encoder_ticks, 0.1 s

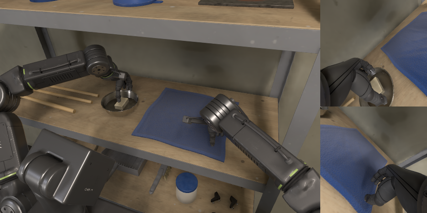R joints 157 57 -122 119 102 -77 55, 436 -218 47, 0 0 -100, 100 3 0, 34, tips 12 16 104, 17 63 105, 3 63 106, -10 62 102, -23 64 92. L joints 151 33 -119 96 109 -74 55, 505 130 98, 0 0 -100, -100 0 0, 67, tips 13 1 104, 17 -79 106, 3 -79 105, -11 -79 102, -24 -80 90. Torso joints 482. Camera -87 -274 558, 73 32 -60, 37 -93 -5
3836,2697,663,3404,3206,1176,2675,34,12,16,104,17,63,105,3,63,106,-10,62,102,-23,64,92,3764,2425,693,3137,3288,1209,2672,67,13,1,104,17,-79,106,3,-79,105,-11,-79,102,-24,-80,90,482

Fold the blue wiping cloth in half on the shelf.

3869,2640,671,3319,3264,1142,2652,32,13,17,104,18,62,105,3,62,105,-10,62,102,-23,64,92,3764,2426,693,3139,3288,1210,2673,67,13,1,104,17,-79,106,3,-80,105,-11,-80,102,-24,-80,90,482
